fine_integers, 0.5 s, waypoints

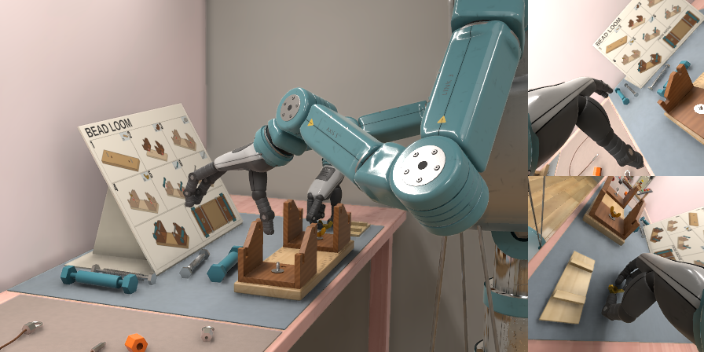R 444 -306 -1, 0 0 -100, 35 94 0, 13, tips 18 27 107, 18 65 108, 7 44 71. L 431 240 153, 21 -4 -98, -96 17 -21, 96, tips 15 24 116, 21 -117 118, 4 -118 119. Base. Camera -91 1437 471, 36 -92 -19, -93 -36 0
44422,-30580,-126,-5568,-30918,39,1299,1797,2654,10653,1775,6523,10819,667,4384,7082,43060,23989,15269,-19295,22929,-2426,9600,1522,2376,11646,2143,-11702,11757,408,-11789,11878,0,0,0

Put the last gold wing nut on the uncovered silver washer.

44444,-30581,-57,-5503,-30931,35,542,1709,3235,10650,1742,6164,10781,667,4396,7267,43056,23991,15268,-19293,22927,-2426,9600,1524,2339,11629,2146,-11712,11709,416,-11733,11867,-32,-37,-1
